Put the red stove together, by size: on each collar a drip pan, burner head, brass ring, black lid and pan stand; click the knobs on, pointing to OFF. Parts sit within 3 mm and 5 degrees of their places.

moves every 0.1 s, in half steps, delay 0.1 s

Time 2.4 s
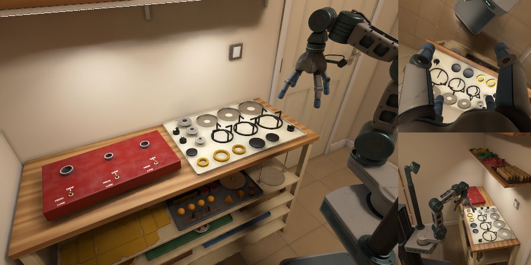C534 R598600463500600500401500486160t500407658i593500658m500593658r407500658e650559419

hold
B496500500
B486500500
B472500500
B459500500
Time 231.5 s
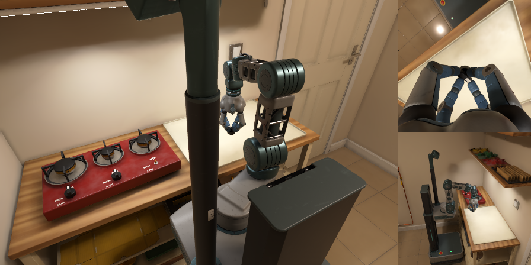C534 R531642471501600501439500579029t500474656i520500658m500523656r485500658e551560403

R381484446500506503500
R381486446498506501500
R381486446498506501500
R378486446498506501500
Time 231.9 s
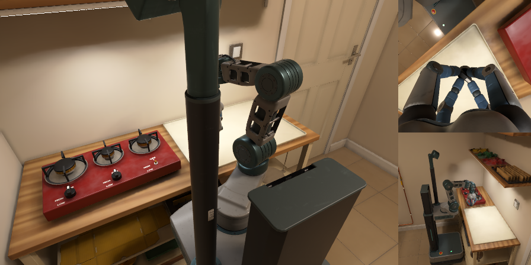C534 R503639458501600501443500582029t500474656i520500658m500523656r485500658e550561404

R380488445498506501500
R378492446498506501500
R381492446500506503500
R388494449500506503500
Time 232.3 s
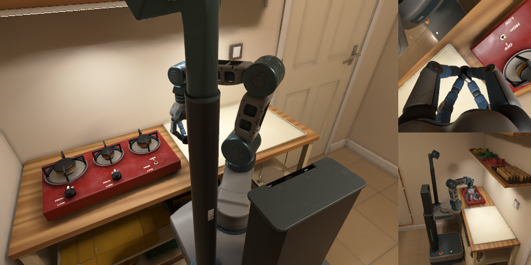C534 R482637449501600501446500584029t500474656i520500658m500523656r485500658e541561412

R398498453498506501500
R416504460498504501500
R433508470
R455512479500502503500
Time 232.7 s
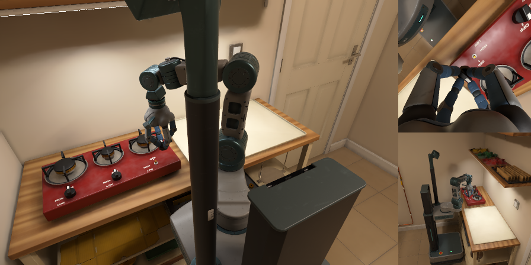C534 R458636437501600500450500587029t500474656i520500658m500523656r485500658e526560417

R470514487
R488510494
hold
hold
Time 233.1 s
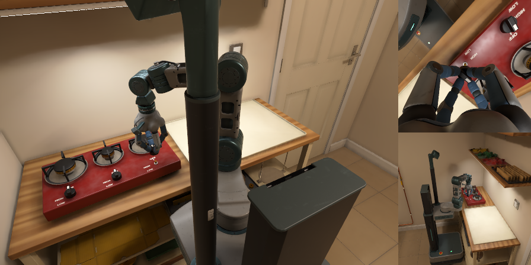C534 R451639434500600500451500587029t500474656i520500658m500523656r485500658e520560418

hold
hold
hold
hold
R498512501
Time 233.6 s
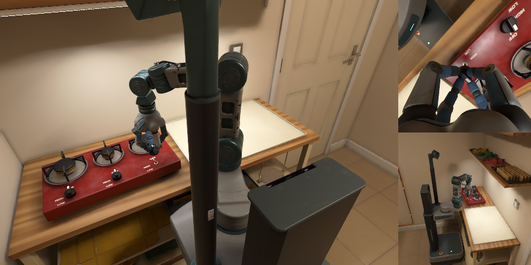C534 R451639434500600500451500587029t500474656i520500658m500523656r485500658e520560418

R498524504500502500500
R500534503
R501536502500502500500
R500534500
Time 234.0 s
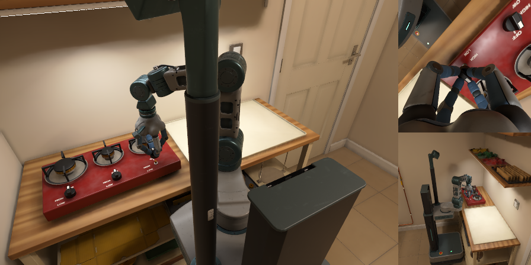C534 R450644434500600500452500588029t500474656i520500658m500523656r485500658e519560419

R500528500
R500518500
R500512500
R500510500
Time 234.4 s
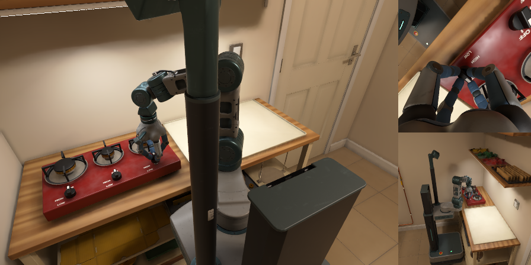C534 R451649434500600500452500588029t500474656i520500658m500523656r485500658e517560419

R500510500
R500510500
R500510500
R500508500
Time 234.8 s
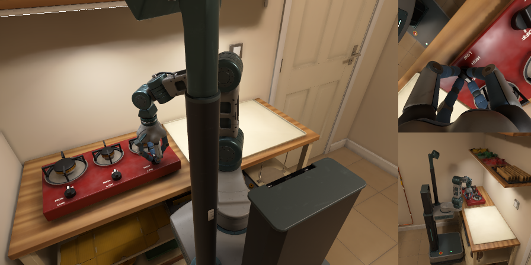C534 R450651434500600500452500588029t500474656i520500658m500523656r485500658e516560419

R500508500
hold
hold
R500510500t500524486i457500467m500465475r541500466
R500518500t500534477i446500449m500453459r551500448
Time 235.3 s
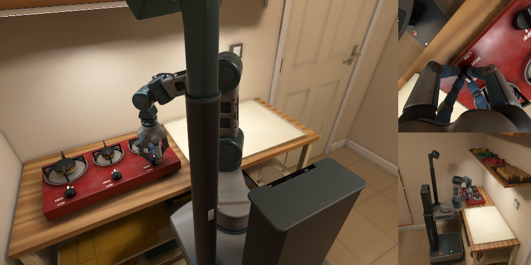C534 R450652434500600500452500588029t500474656i520500658m500523656r485500658e516560419

R500524500t500535476i445500446m500452457r552500445
R500528500t500535476
R498532501m500452456r552500444
R498534501
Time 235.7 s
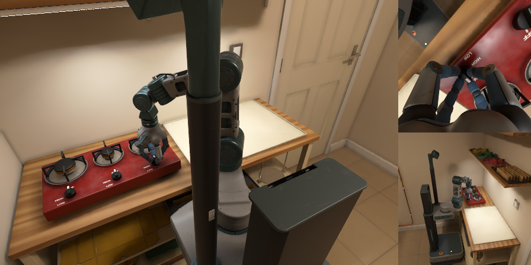C534 R451653434499600500452499588028t500475655i520500658m500522655r485500658e516560419

hold
hold
R500524503
R500516503
R500506500
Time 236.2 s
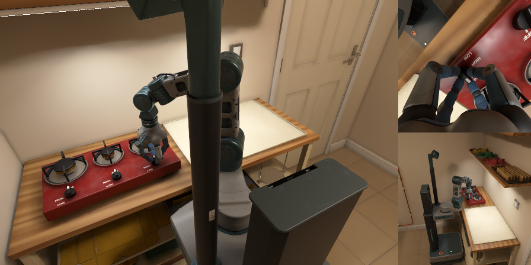C534 R451653434499600500452499588028t500475655i520500658m500522655r485500658e516560419

R500498500
R500496500
hold
hold
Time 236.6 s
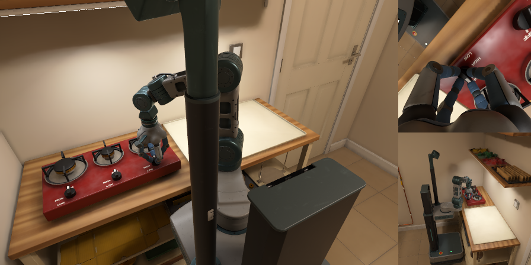C534 R450653434499600500452500588028t500475655i520500658m500522655r485500658e516560419

R500500500500500500500
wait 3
Rt500523487i460500472m500467477r538500471
R500498500t500504498i492500496m500494497r507500496
R498496501500500497500t500498500i502500500m500502500r498500500
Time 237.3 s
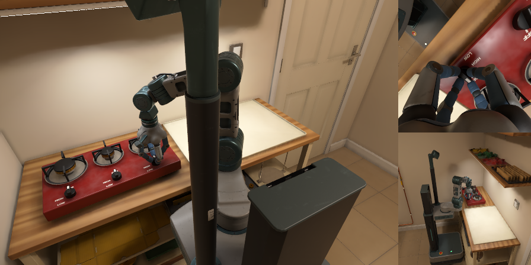C534 R451653434499600500452499588029t500474655i520500658m500523655r485500658e517560419

Rt500497500i504500500m500504500r496500500
Rt500492500i512500500m500508500r488500500
Rt500490501i514500500m500510501r481500500
Ri510500500m500506502r485500500
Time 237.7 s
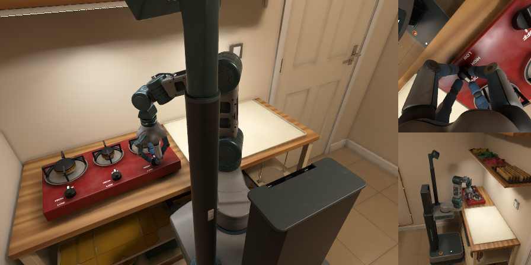C534 R450652435500600500452500588042t500468656i527500658m500528656r478500658e516560419

Rt500499501m500503501
Rt500504501m500501501
hold
hold
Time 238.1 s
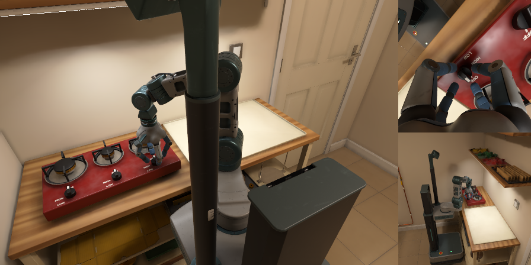C534 R450652435500600500452500588049t500465657i534500658m500533657r466500658e516560419

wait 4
R502500499
hold
hold
hold
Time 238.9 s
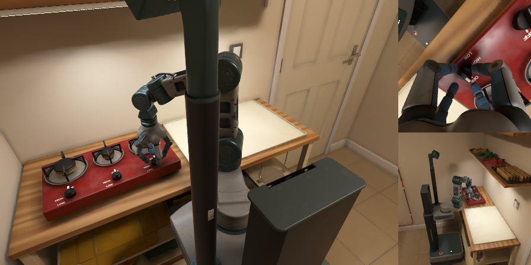C534 R451652434500600500452500588048t500467658i534500658m500534657r466500658e516560419

R504478492t500491500i509500500m500509500r491500500
R512454479t500486500i513500500m500513500r487500500
R522434456m500512500
R532424436t500494500
